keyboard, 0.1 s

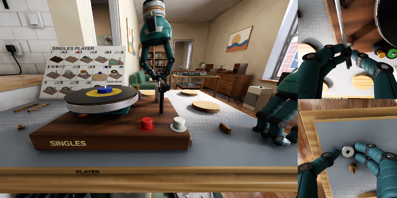R 294 146 179, -4 100 0, -100 -4 -1, 29, tips 0 -24 145, 12 22 146, -12 22 146. L 30 30 322, 11 99 -2, -97 11 21, 8, tips 0 13 145, 12 -13 147, -12 -10 146. Base. Head 0 19. Camera 176, 0 32 95, 100 0 0

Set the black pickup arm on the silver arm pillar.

R> z3 L> f4 x8
